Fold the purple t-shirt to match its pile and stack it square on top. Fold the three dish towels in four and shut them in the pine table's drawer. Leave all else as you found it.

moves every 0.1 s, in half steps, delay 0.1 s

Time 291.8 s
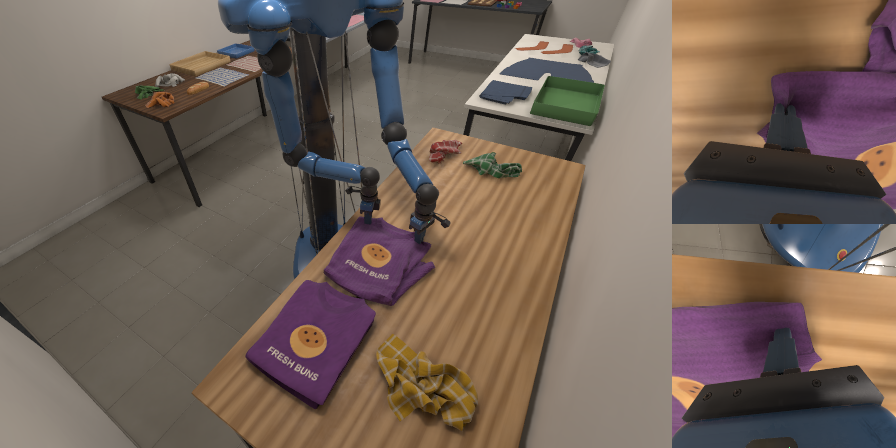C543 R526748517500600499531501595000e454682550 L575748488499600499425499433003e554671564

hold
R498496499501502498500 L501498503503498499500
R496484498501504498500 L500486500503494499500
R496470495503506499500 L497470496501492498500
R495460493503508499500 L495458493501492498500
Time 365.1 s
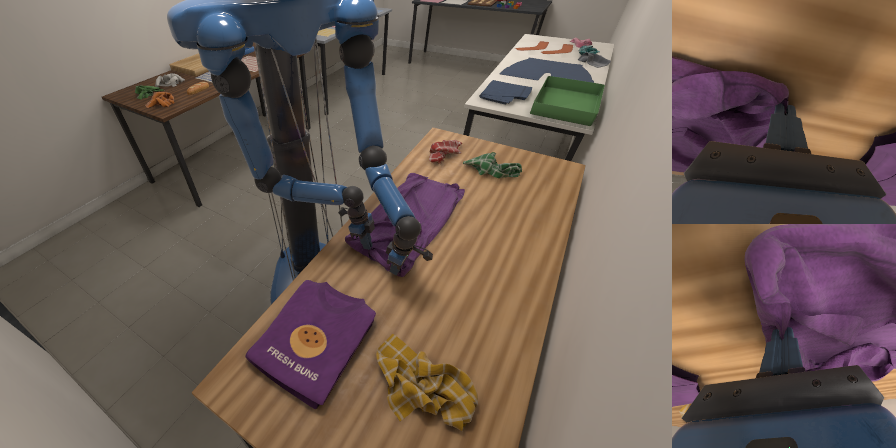C543 R523741476525596488555496583004e433681508 L545744448491599508444502417003e529670518

R482484482510498494500 L495484488502500492500
R482488479511498492500 L493486487503500490500
R479492476512498490500 L492488485503502490500
R477496475513498489500 L491492482501502489500
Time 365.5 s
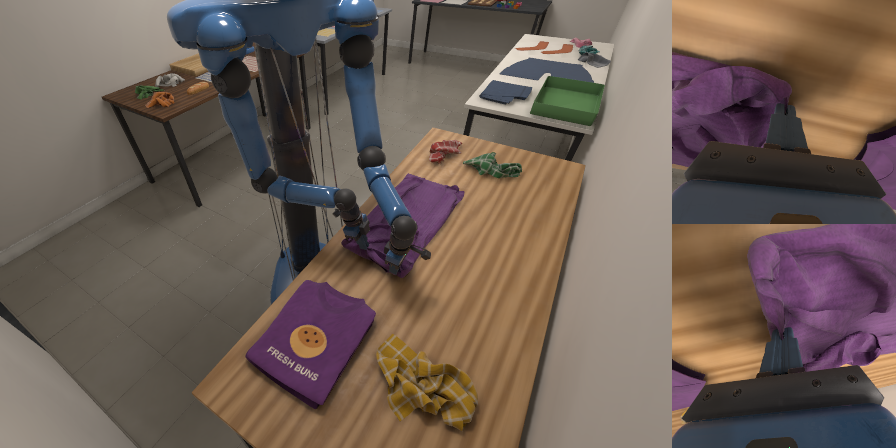C543 R519737472530595497553486584004e429682508 L544740445497599510445507417003e527669516

R476496472513498489500 L491492482502500488500
R476496472512498490500 L490494481502500488500
R476498472512498490500 L490496481502500488500
R477502475511498492500 L491498482502502488500
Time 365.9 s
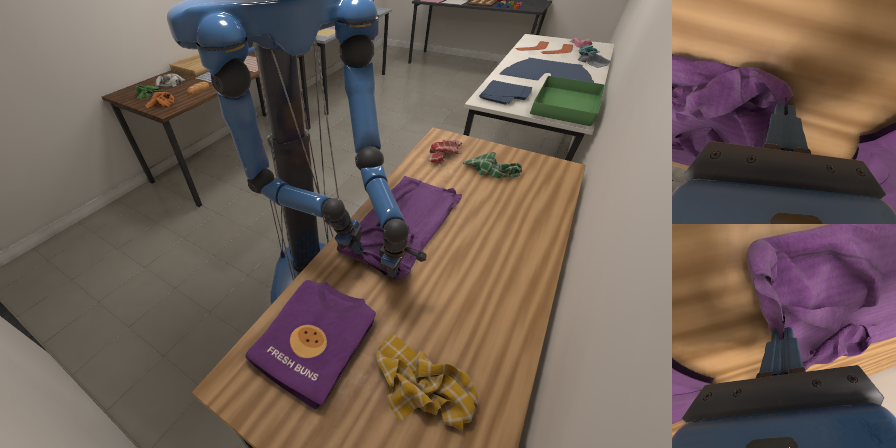C543 R514736466538592506550474583004e426682508 L542738441505599512445513418003e525667512

R479504476510500494500 L491502482501502489500
R480508474508500493500 L490506481499500488500
R479514476508498493500 L491508482499500488500
R481520476507498495500 L491512482499500488500
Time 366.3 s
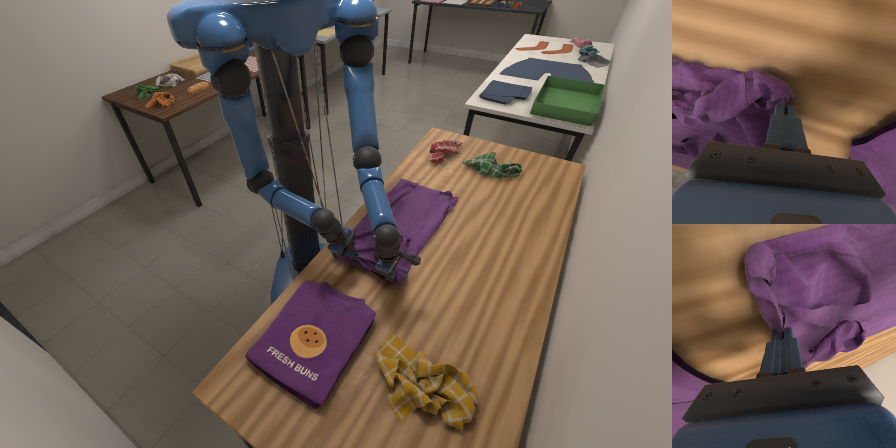C543 R509737459544588515547463580004e426682507 L539739437516598513446519418003e522662506

R481522476505500494500 L491512482499502488500
R485518481505500494500 L491510486499502488500
R490512488 L493508492499500493500
R494506495 L498504495
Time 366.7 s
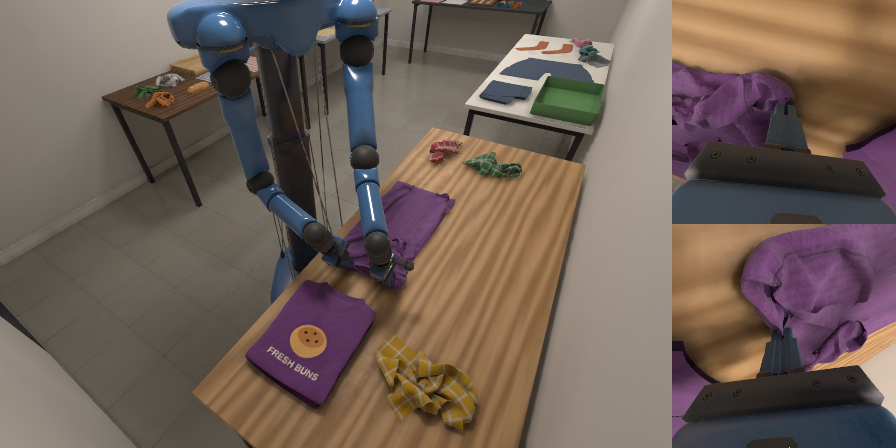C543 R505741455548586519545458579004e426682505 L538742434523597512447523418003e520659502

hold
hold
hold
hold
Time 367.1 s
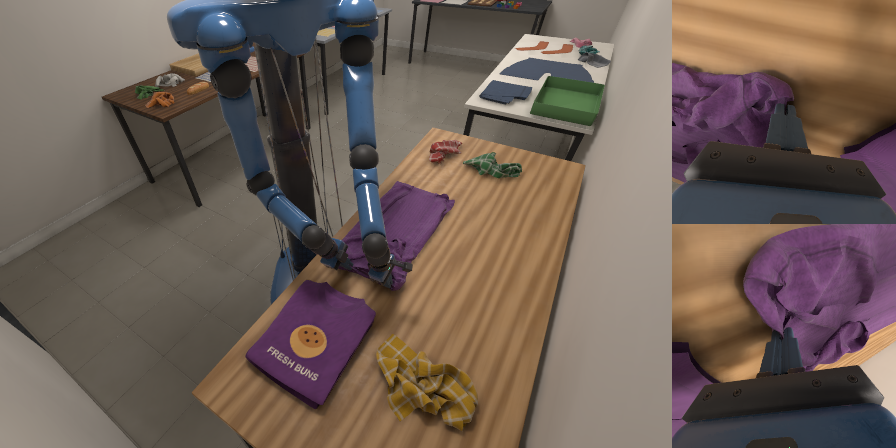C543 R505742454548586519545458579004e427682505 L537742433524596512447523418003e519658501

hold
hold
R501500503
R503500504 B500499500
R505498507 B501496500
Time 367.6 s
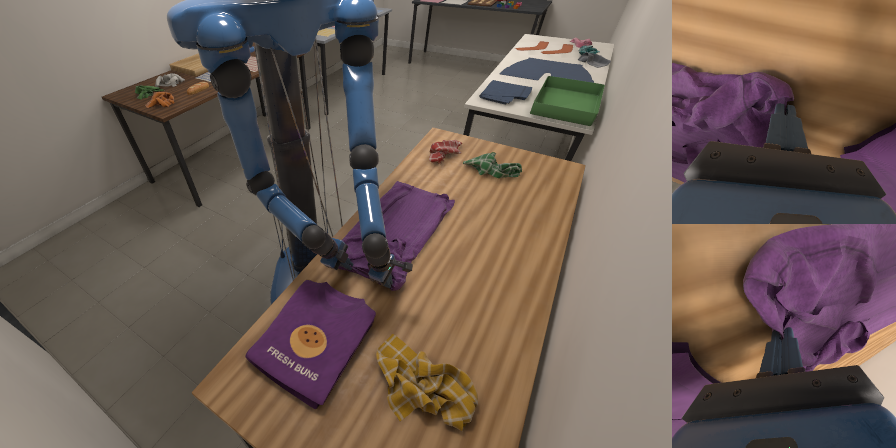C543 R505742454548586519545458579004e427682505 L537742433524596512447523418003e519658501

R510498512503498499500 B503493500
R512500515 B504491500
R514500516 B504489500
R516500517 B504487500
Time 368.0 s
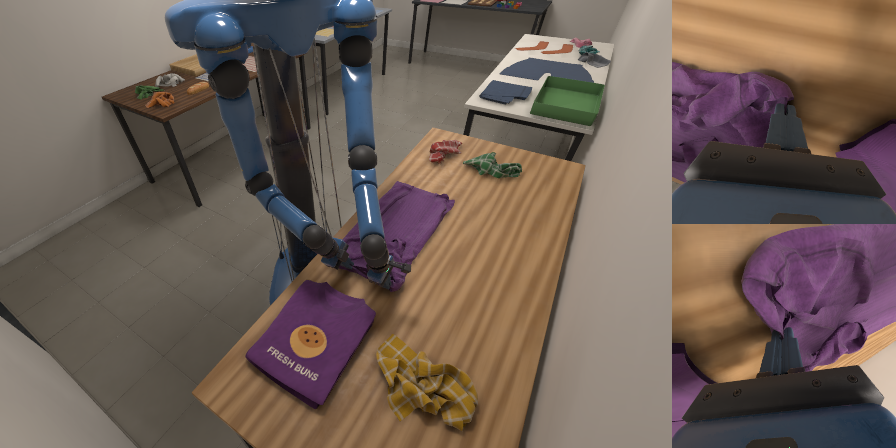C543 R505742455548585520544457579004e425682503 L536742431524596512447523418003e517658499

R518500521 B505487500
R518500523 B505487500
R518498521500500500500 B505487500
R519498519 B504487500
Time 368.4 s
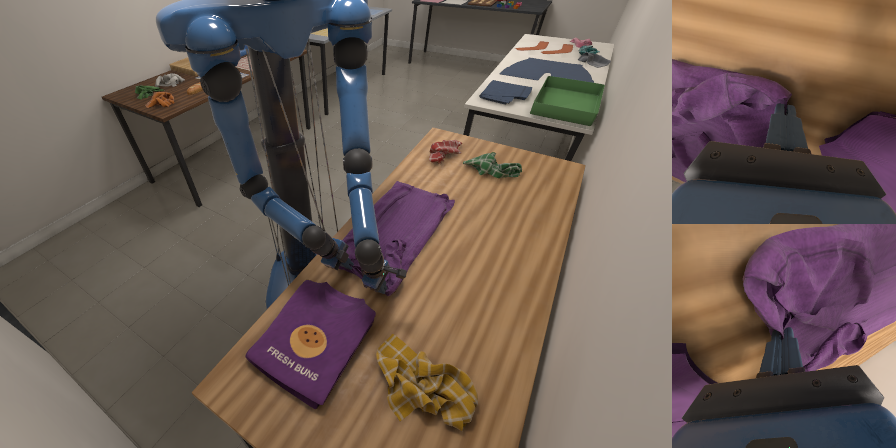C543 R505742454548585520544457579004e421682499 L531742426524596512447523418003e513658494

R518500518 B504489500
R512500515 B503491500
R509498514 L500498500 B503493500
R508498511 L500498500498500499500 B502495500
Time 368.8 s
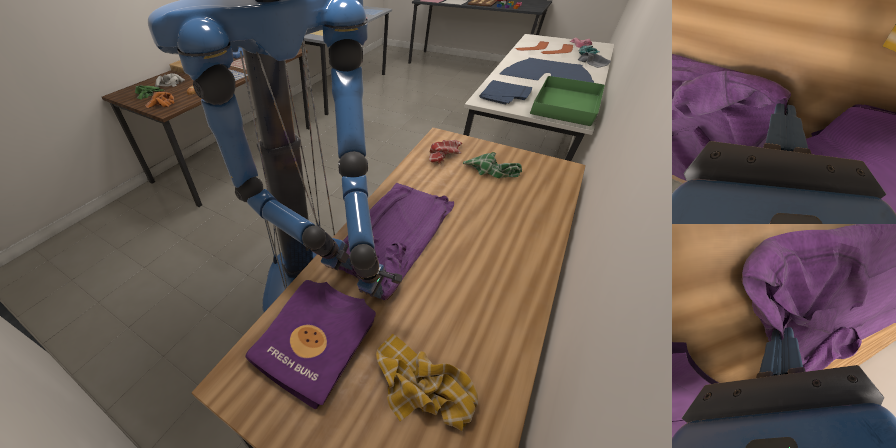C543 R505742454548585520544457579004e417682495 L527742422524596512447524418003e509658490

hold
hold
R502500501500500500500 L502500501500500500500
hold
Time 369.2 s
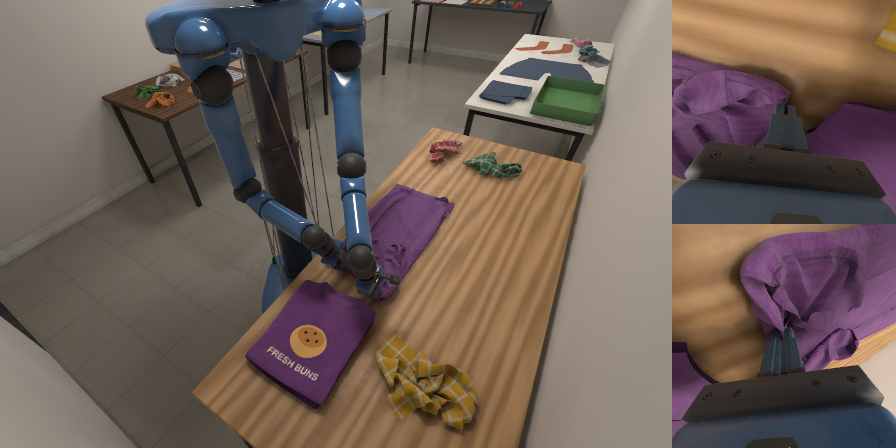C543 R505742454548585519544457579004e417682495 L527742421524596512447524418003e508658489

hold
R497498501 L498498499
hold
L500500500
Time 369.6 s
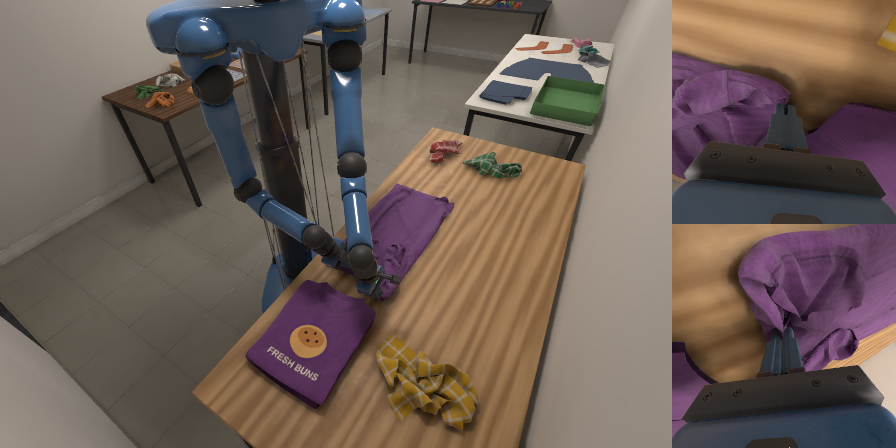C543 R505742454548586519544457579004e417682495 L527742421524596512448524418003e509658489

hold
hold
R500500500 L503502499
L504506500
L506508501
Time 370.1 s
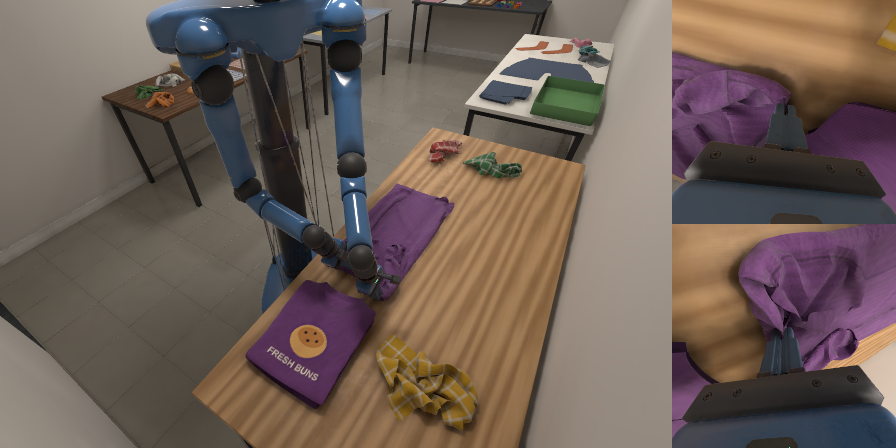C543 R505742454548586519544457579004e417682495 L527742422524596512447524418003e509658489

L506508501
L506506501
L504506500
hold
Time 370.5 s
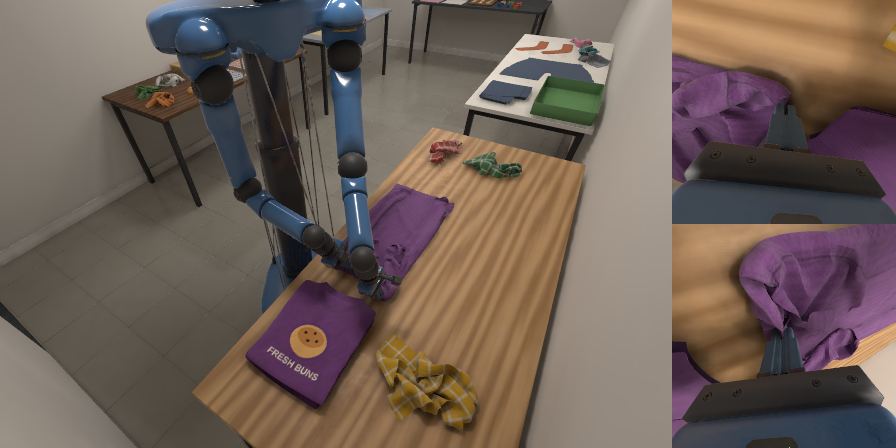C543 R505742454548586519544457579004e417682495 L528744422524596512447524418003e509658489

hold
L502500501
hold
hold
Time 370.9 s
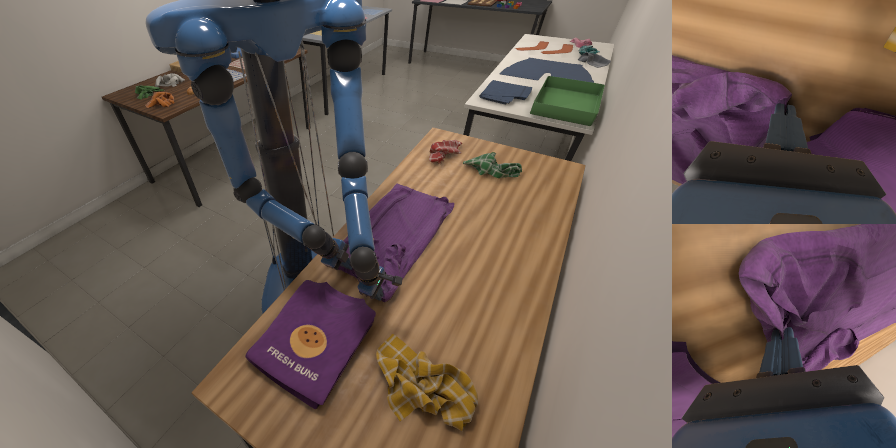C543 R505742454548585519544457579004e417682495 L528744422524596512447524418003e509658489

L501500498500500500510
L501500498500500500509
hold
hold
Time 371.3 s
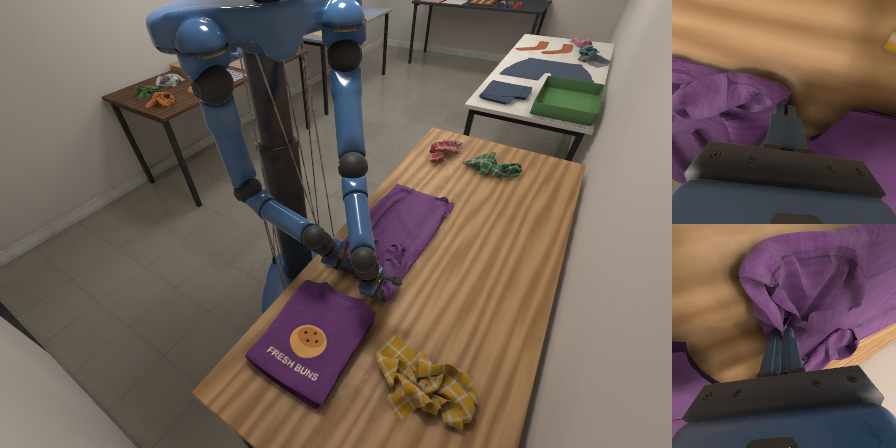C543 R505742454548586519544457579004e417682495 L528744422524596513447524418003e509657488

hold
hold
L499500502500500500508
hold
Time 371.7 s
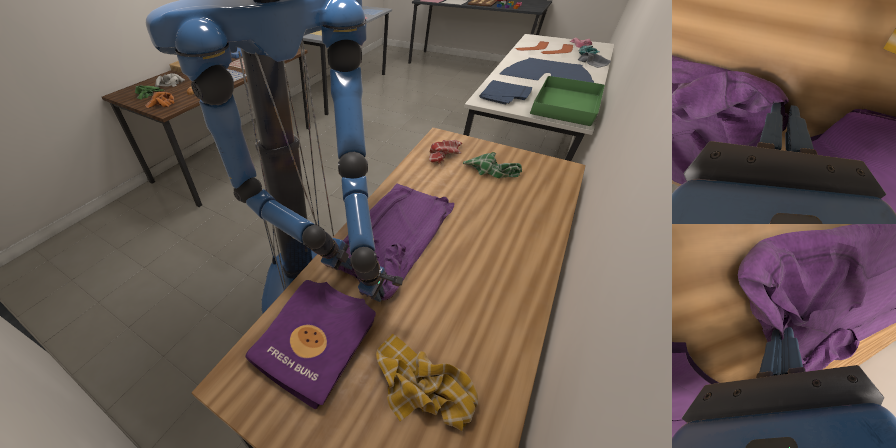C543 R505742454548586519544457579004e417682495 L528744422524596512448524418012e509657488

hold
hold
L500500500500500500508
hold
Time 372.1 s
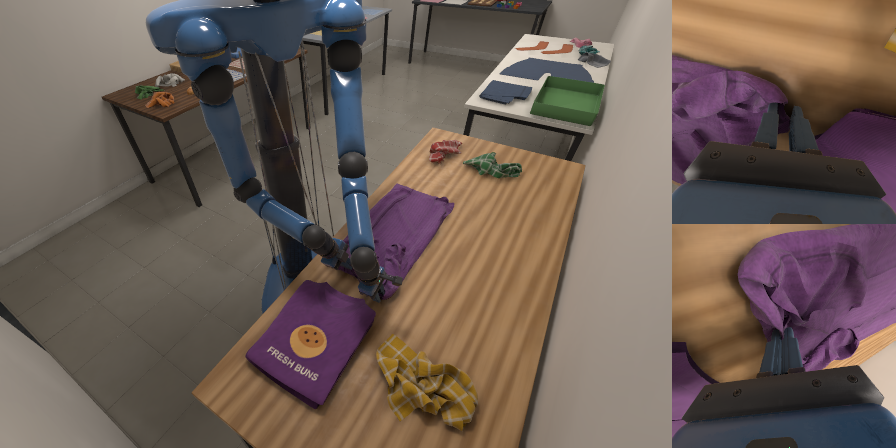C543 R505742454548586519544457579004e417682495 L528744422524596513447524418028e509657488

hold
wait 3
L496480495499500497503
L491458491498500499503
L491440495495500502503
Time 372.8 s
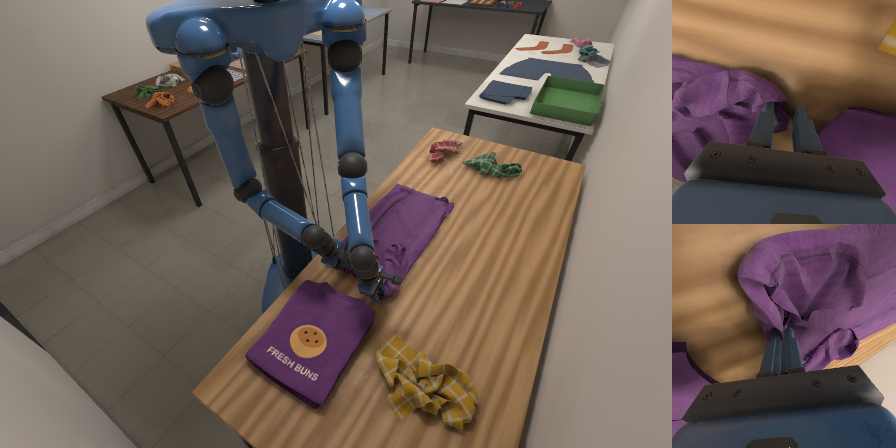C543 R505742454548586519544457579004e417682495 L528741421525596512448524418028e509658489

L495430504491498504500
L502432517486498509500
L511440531483496511500
L515462541486494509500
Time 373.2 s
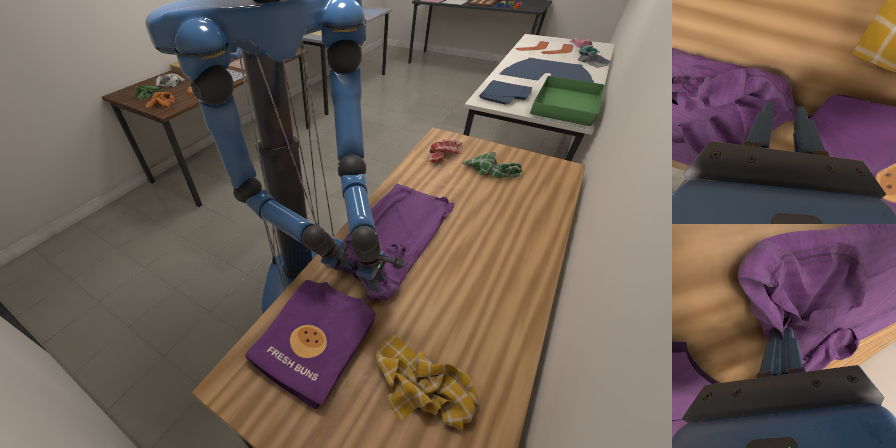C543 R505742454548585520544457579004e417682495 L528725424519598502448512415031e510668502

L516484547493494505497
L519496550496494503500
L521498554497494501496
L522498561496494503500
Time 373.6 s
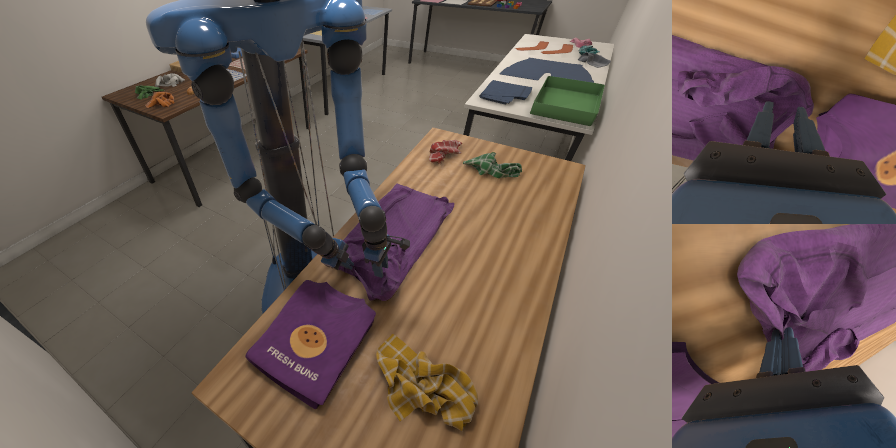C543 R505742454548585519544457579004e417682495 L532723435516599498452506413027e511675515

L524498567496494503500
L527498573496492503500
L527500577496492503500
L531500584496494503500
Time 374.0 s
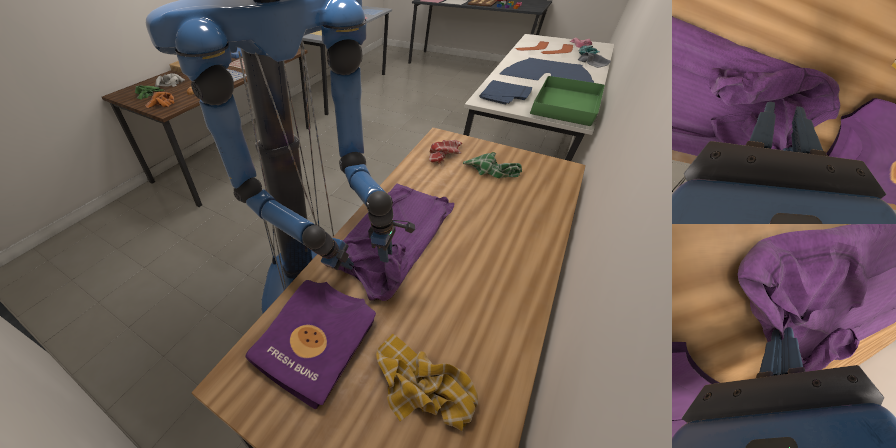C543 R505742454548585519544457579004e417682495 L537722449514599496456502410027e511678526

L533498587496494503497
L533500592496494503500
L535500597497494501500
L531500584497494501500
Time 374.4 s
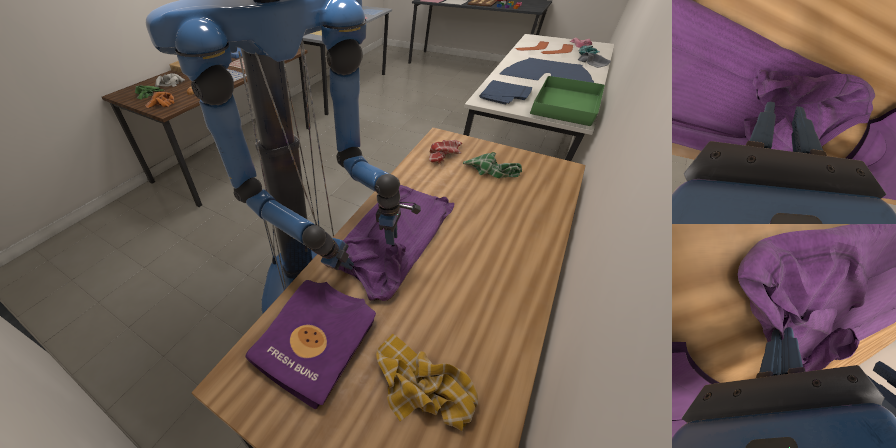C543 R505742454548585519544457579004e417682495 L545722472512599493461498408026e507682547

L522500561
L513500532500498500500
L504500509
hold
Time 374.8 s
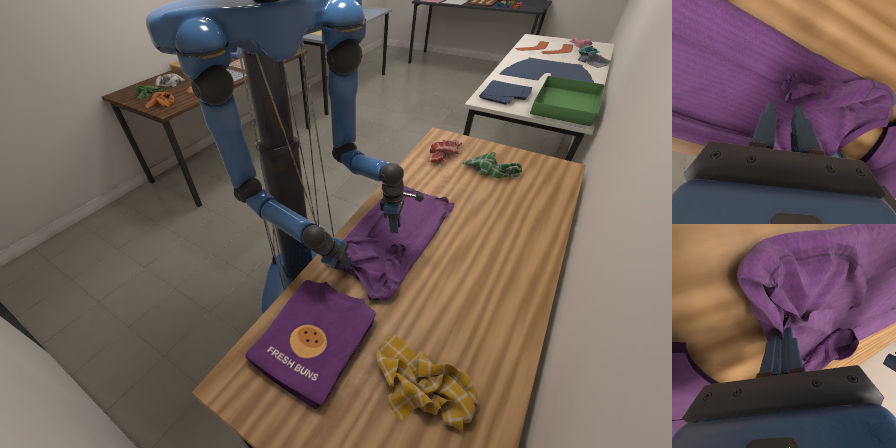C543 R505742454548586519544457579004e417682495 L549722480512599492463497407024e504682553

hold
hold
hold
L500504513500498500500
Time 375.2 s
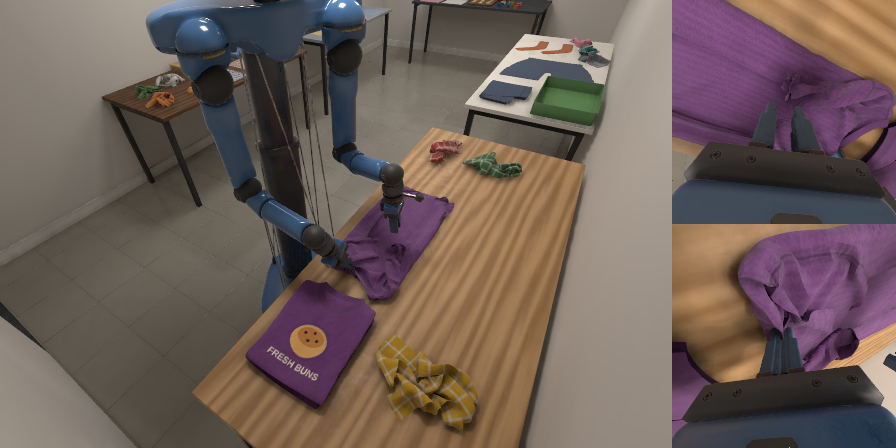C543 R505742454548586519544457579004e417682495 L549722480512599492463497407024e504682553

L497510528501494503500
L495516540501492503500
L494522546501492503500
L495526545503490504500
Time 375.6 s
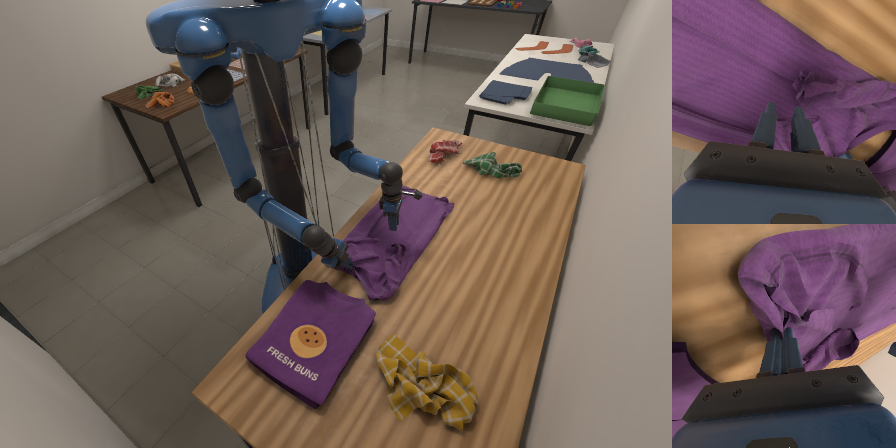C543 R505742454548586519544457579004e417682495 L548725487511599493467497406024e501682557

L495528540503490504500
L495532536500490504500
L493534530500490504500
L492536523
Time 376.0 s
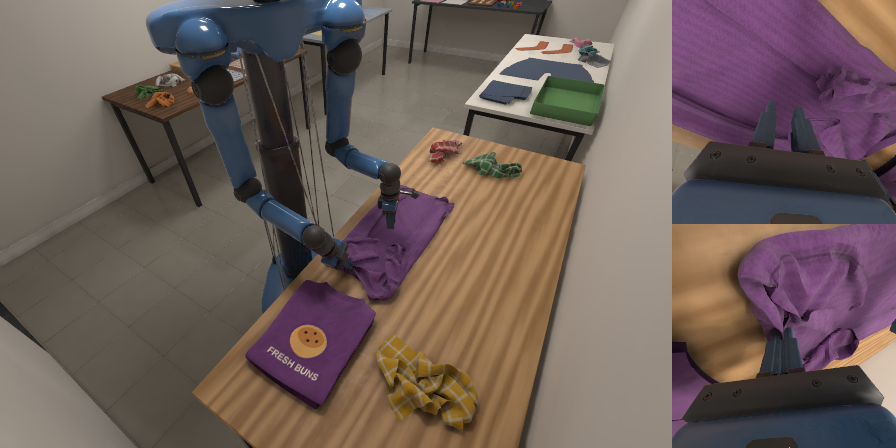C543 R505742454548586519544457579004e417682495 L547732496508600494474496403024e497681563

L493538519502498501500
L494542515
L494544512
L495538509
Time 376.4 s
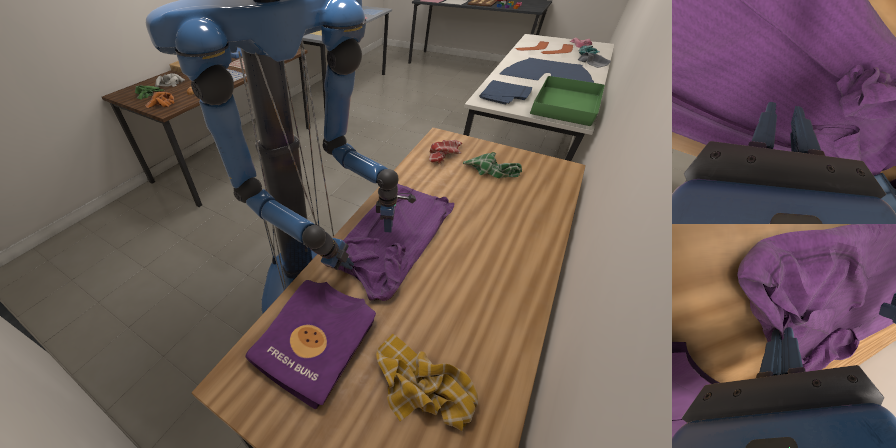C543 R505742454548586519544457579004e417682495 L545741499507600495476497403024e494680566

L497526505
L499512502
hold
hold
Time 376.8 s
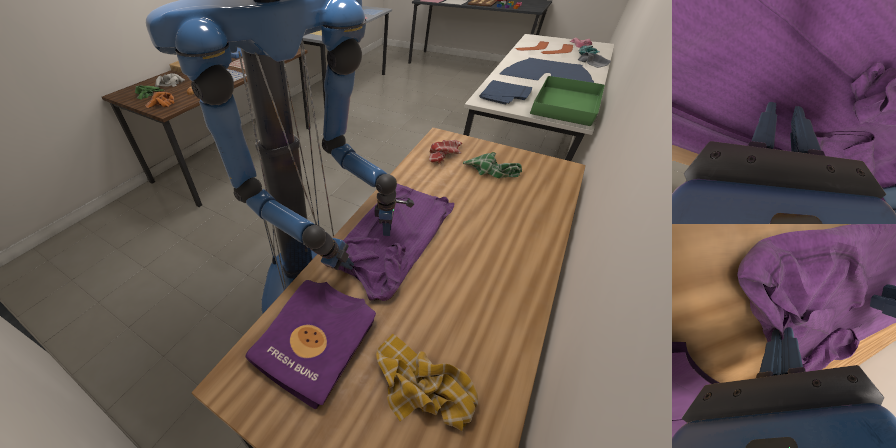C543 R505742454548586519544457579004e417682495 L545746500507600495476497403024e493680567

hold
L500500500
L500502500
L500504500
L500506500
L500506500
L500506500
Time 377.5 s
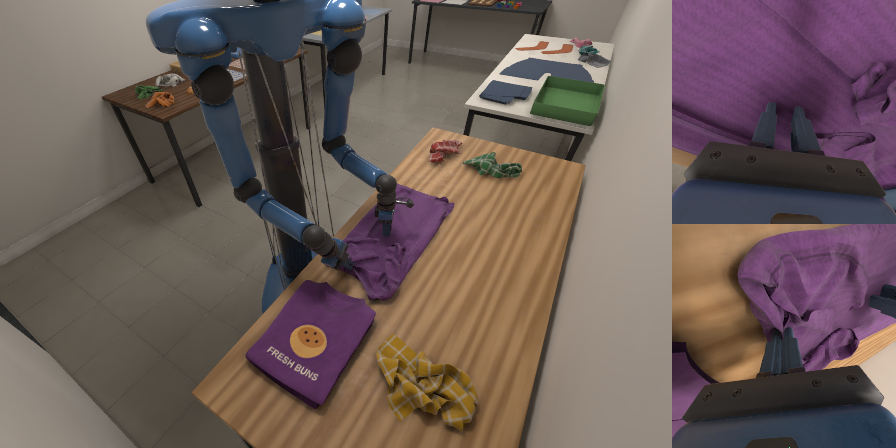C543 R505742454548586519544457579004e417682495 L545747500507600495476497403024e493680567

L500506500
L500506500500500500497
L500508500
hold
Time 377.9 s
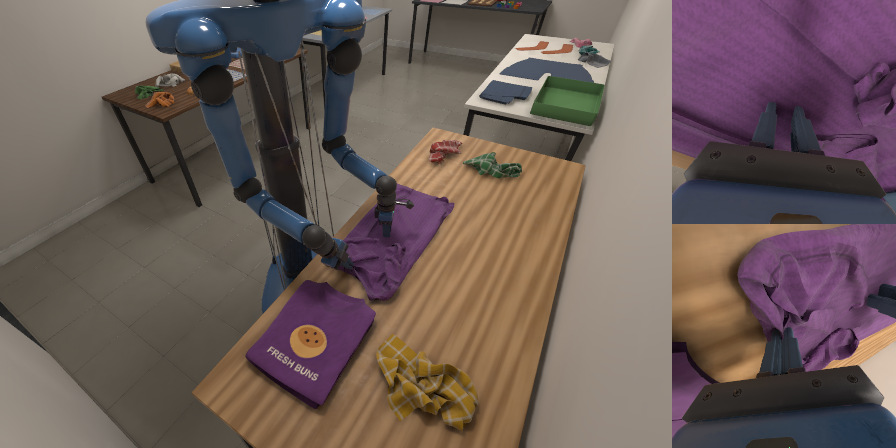C543 R505742454548585519544457579004e417682495 L545748500507600495476497403024e494680567

L500508500500500500508
hold
hold
hold
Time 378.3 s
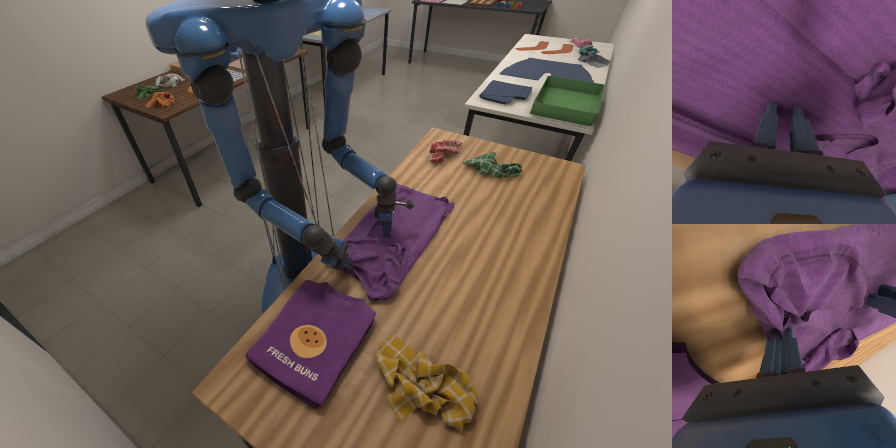C543 R505742454548585519544457579004e417682495 L545748500507600496476498403022e494680567

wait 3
R497498496500500500509
R495494493
R493494492
R493494492500500500509
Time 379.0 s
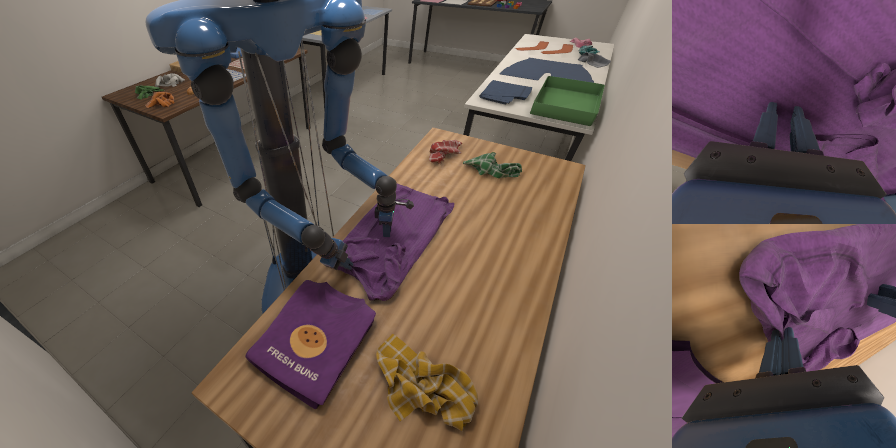C543 R504741454548585519544457579005e417682495 L545748500507600496476498403022e494680567

R493494492
R494494490
R494494490 L500506500
R494494490
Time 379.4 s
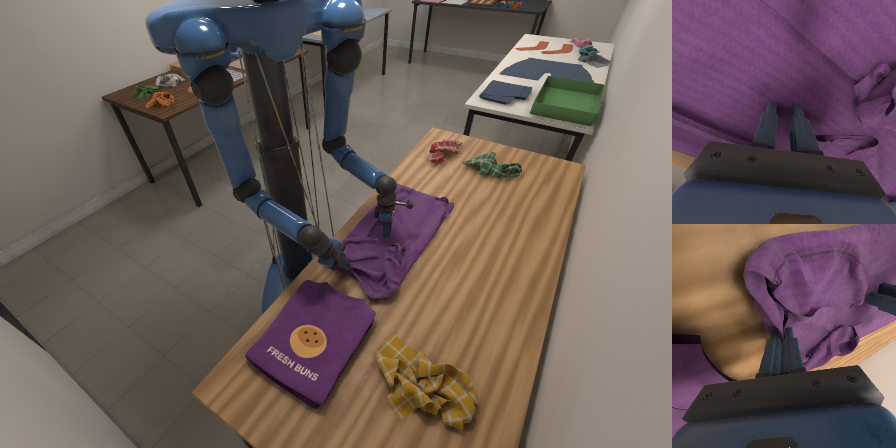C543 R502740452548585519544457579005e416682495 L545748500507600496476498403022e494680567

R491496491
R491496491
R493496492
R493496492
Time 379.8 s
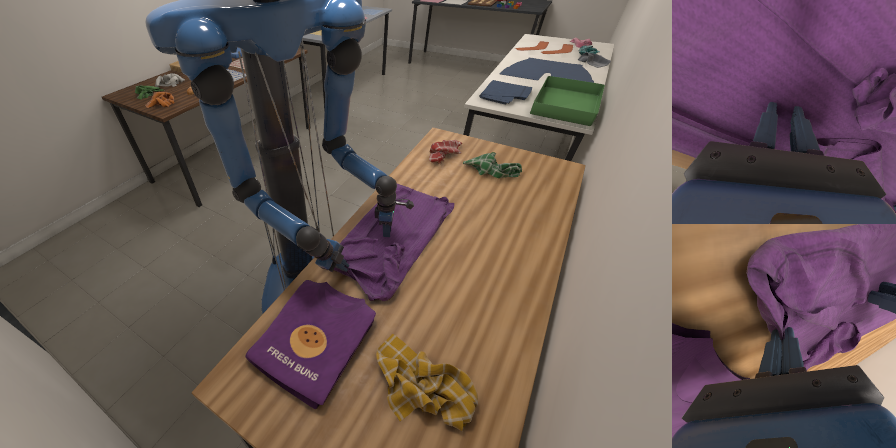C543 R500739450548585519544457579006e416682495 L545748500507600496476498403022e494680567

R492496489
R492496489
R491496491500500500509
R491496491
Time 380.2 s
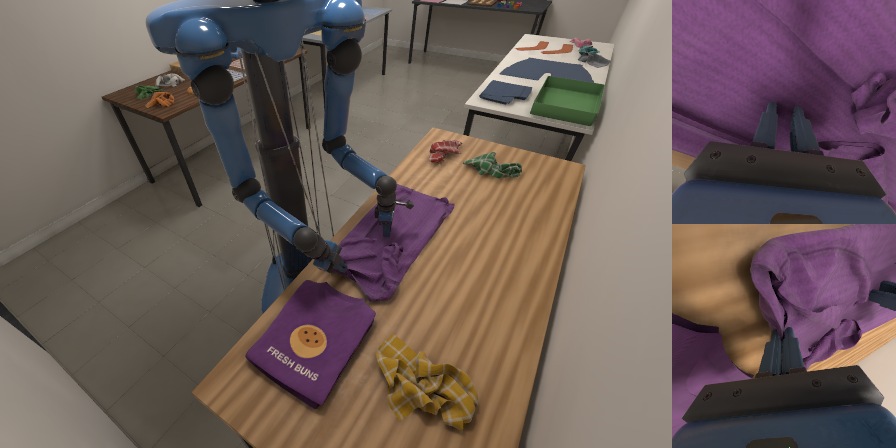C543 R499738448548585519544457579006e416682494 L545748500507600496476498403022e494680567

R489496490
R490496488
R491498491
R493498492 L500508500
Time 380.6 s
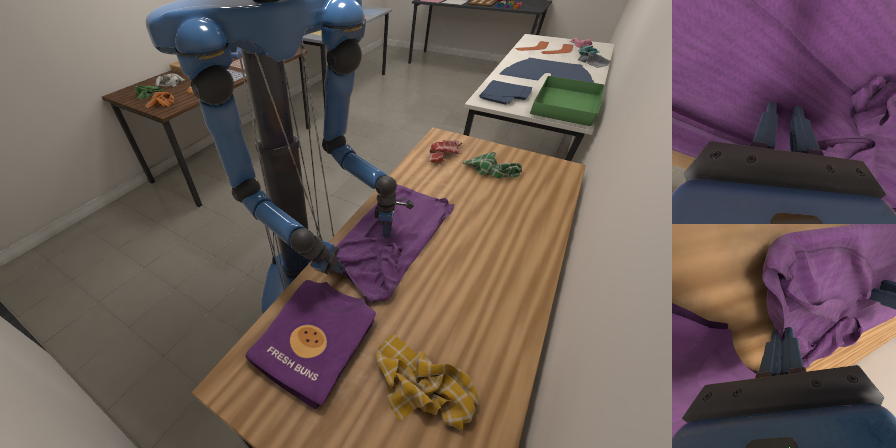C543 R497737446549585519544457579005e416682494 L545748500507600496476498403022e494680567

R491498491
R491498491
L500506500
hold
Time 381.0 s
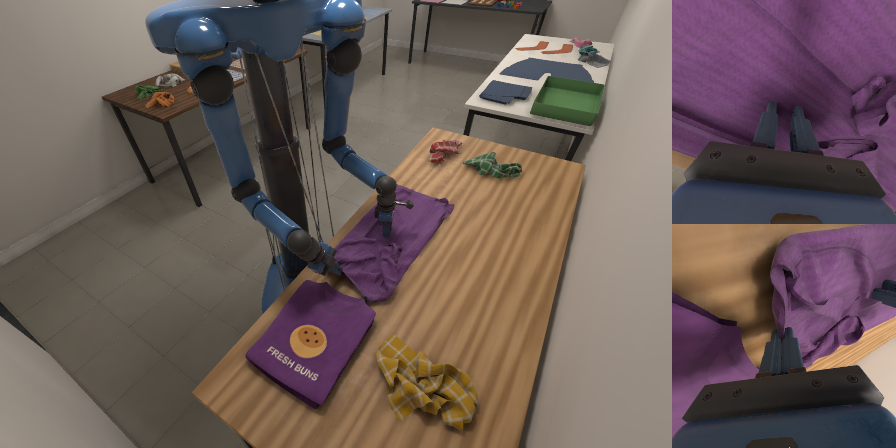C543 R495737444549585519544457579005e415682494 L545748500507600496476498403022e494680567

hold
L500508500
hold
R499500497
L500506500
hold
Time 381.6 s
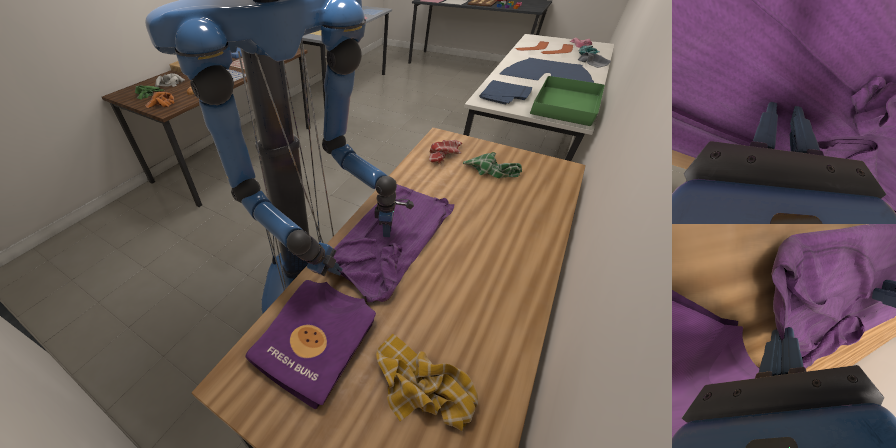C543 R494737444548585519544457579005e415682494 L545748500507600496476498403022e494680567

L500508500
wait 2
R496502495 L500506500
R491502491
R489502490
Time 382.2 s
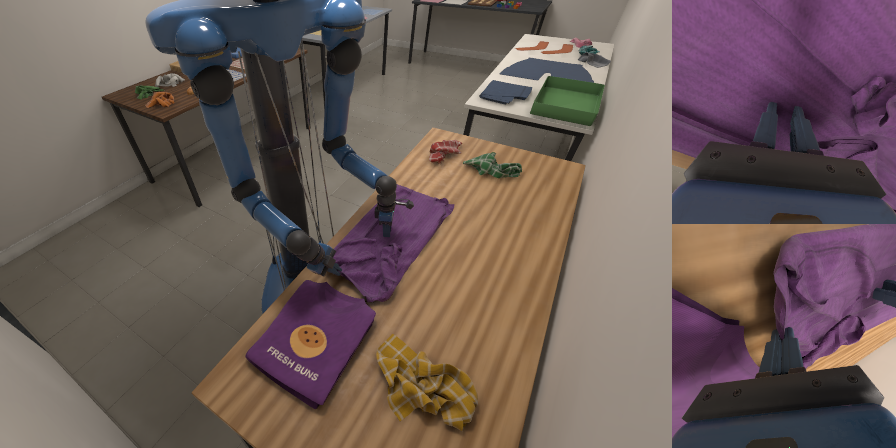C543 R494737443548585519544457579005e415682494 L545748500507600496476498403022e494680567

R491502491 L500508500
R491502491
R489502490
R489502490 L500506500
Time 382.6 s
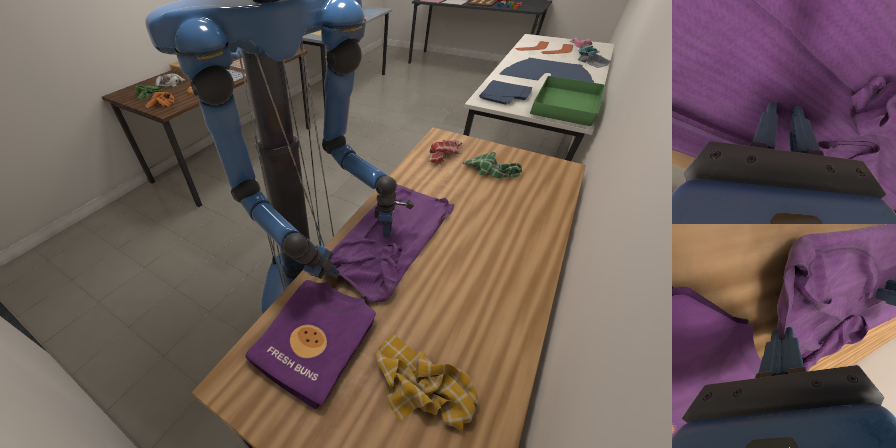C543 R492737441549585519544457579005e415682494 L545748500507600496476498403022e494680567

R489502490
R490502488 L500508500
R491502491
R496500495
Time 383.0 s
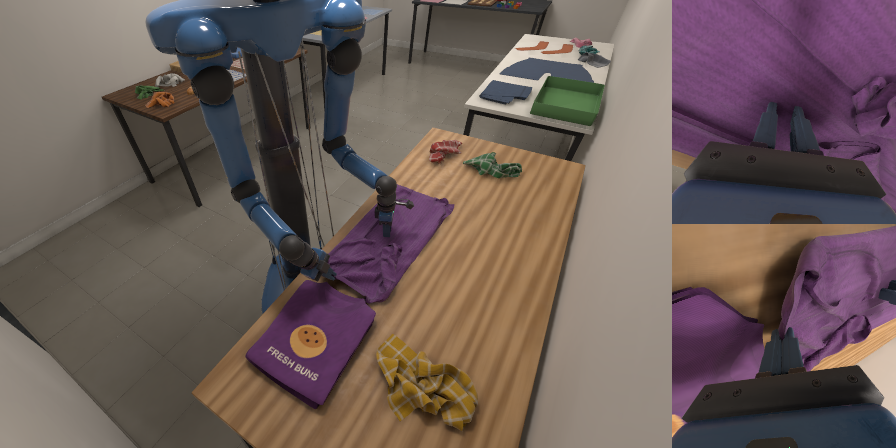C543 R489738439549585519544457579005e415682493 L545748500507600496476498403022e494680567

R499500497500500500497 L500506500
hold
L500508500
R501500498500500500509
